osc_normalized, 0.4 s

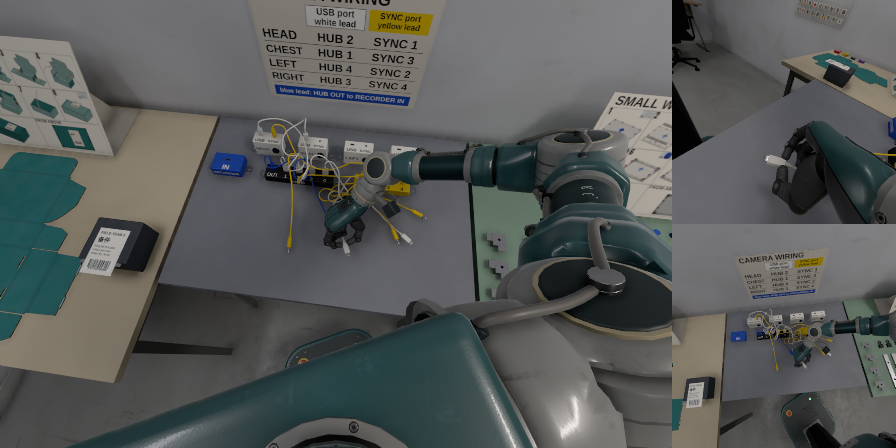R 348 -122 44, -38 4 -92, 8 100 0, 2, tips 18 34 106, 19 58 108, 7 45 62, -10 42 56, -22 42 51. Base. Head -18 65. Camera 110 -23 741, 39 -13 -91, -31 -95 0

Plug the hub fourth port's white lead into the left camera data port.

[0.226, -0.092, 0.174, -0.029, -0.398, -0.083, 1.00, 0.000, 0.000, 0.000, 0.000, 0.000, 0.000, 0.000, 0.000, 0.000, 0.000, 0.000, 0.000, 0.000, 0.000, 0.000, 0.000, 0.000, 0.000, 0.000, 0.000]
